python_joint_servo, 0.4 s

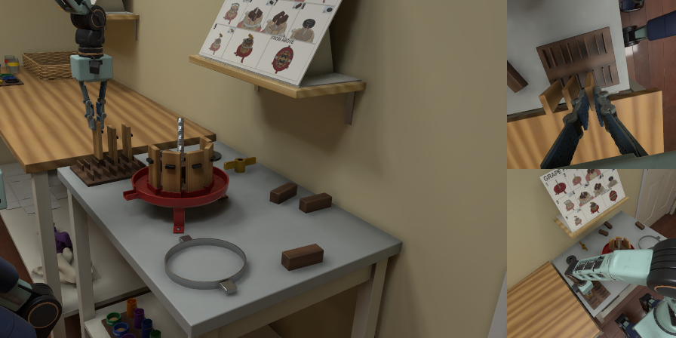R joints -48 19 -16 116 7 46 113, 377 238 141, 0 0 -100, -100 -9 0, 11. Torso joints 295. Base. Camera 19 -1106 550, 51 77 -37, 84 -54 5
arm.servo_j([-0.836, 0.331, -0.272, 2.022, 0.123, 0.803, 1.975])
arm.gripper.move(0.011)
torso.move(0.295)
base.move(0.000, 0.000, 0.000)

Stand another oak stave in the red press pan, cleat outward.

arm.servo_j([-0.703, 0.242, -0.292, 1.981, 0.092, 0.941, 1.682])
arm.gripper.move(0.000)
